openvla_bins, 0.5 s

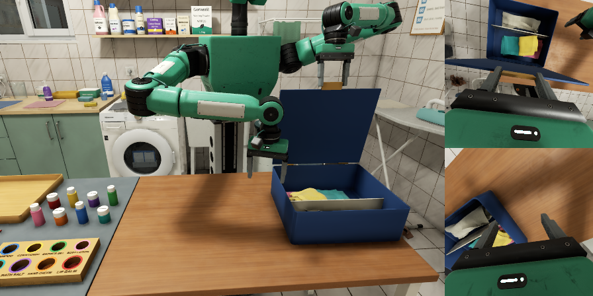R 135 87 808, 1 92 39, -95 -12 30, 89. L 371 -221 880, 1 98 19, -100 2 -4, 70. Base. Camera 1391, 0 -92 -39

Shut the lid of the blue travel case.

67 148 117 128 172 147 207 129 153 91 133 127 126 150 128 128 128
